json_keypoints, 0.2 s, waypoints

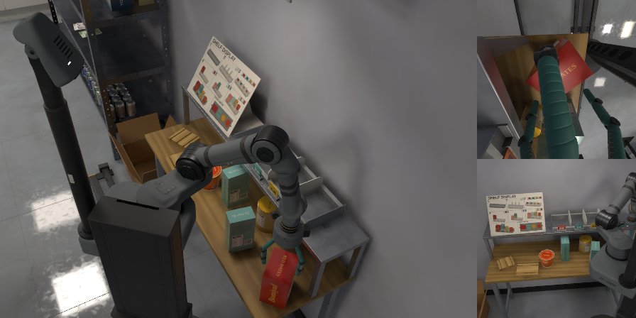R 142 -411 191, 0 0 -100, -99 13 0, 128. Base. Camera -771 -414 1512, 72 14 -68, 23 -97 4
{"arm": {"points": [141.5, -410.5, 311.3, 215.1, -420.4, 191.5, 68.4, -401.8, 191.0]}, "base": [0.0, 0.0, 0.000]}

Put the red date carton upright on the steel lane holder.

{"arm": {"points": [139.7, -410.2, 307.2, 213.4, -420.2, 187.4, 66.8, -401.4, 186.9]}, "base": [0.4, 0.4, 0.000]}
